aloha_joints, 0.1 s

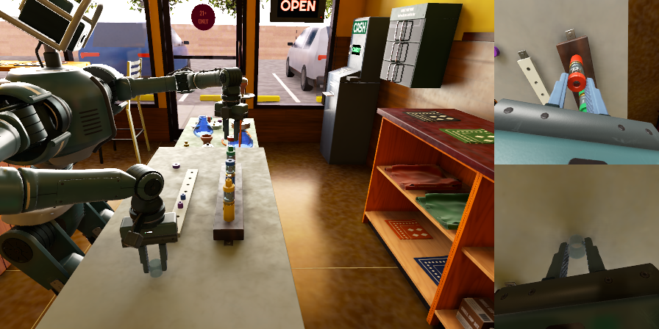R joints 104 78 -121 124 -98 74 -54, 345 -336 24, 1 0 -100, -99 -17 -1, 27. L joints 91 37 -81 90 91 -100 115, 504 175 160, 0 0 -100, 88 -47 0, 28. Torso joints 375. Base. Camera 530 -881 506, 3 92 -40, 100 -2 2
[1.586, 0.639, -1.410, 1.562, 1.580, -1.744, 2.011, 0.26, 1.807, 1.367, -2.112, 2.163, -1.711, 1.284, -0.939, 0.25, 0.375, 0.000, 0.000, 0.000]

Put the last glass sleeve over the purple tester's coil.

[1.583, 0.639, -1.406, 1.562, 1.579, -1.746, 2.124, 0.17, 1.813, 1.367, -2.104, 2.165, -1.702, 1.295, -0.982, 0.19, 0.375, 0.000, 0.000, 0.000]
